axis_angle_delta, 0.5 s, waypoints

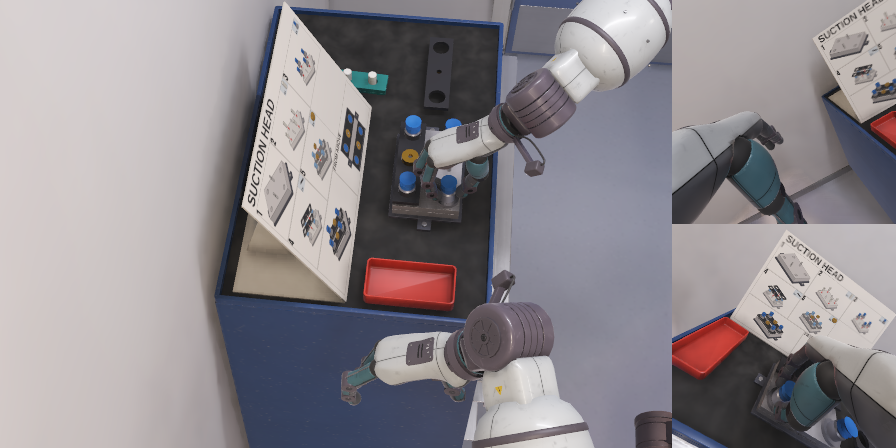R 623 -306 1025, 3 -1 -100, 100 -4 3, 20, tips 22 38 153, 34 78 154, 9 79 154. L 683 124 1140, 0 0 -100, -100 0 0, 119, tips 22 14 152, 30 -130 154, 6 -130 154. Base. Camera 709 729 2489, 6 -54 -84, -100 -8 -2

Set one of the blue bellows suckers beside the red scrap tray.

right position: 0.0 0.0 3.8; gripper: 0.5; thumb: 0.1 1.4 -0.4; index: -0.1 -0.7 -0.2; middle: 0.0 -0.6 -0.2
left position: 0.0 0.0 0.0
base: 0.0 0.0 0.0
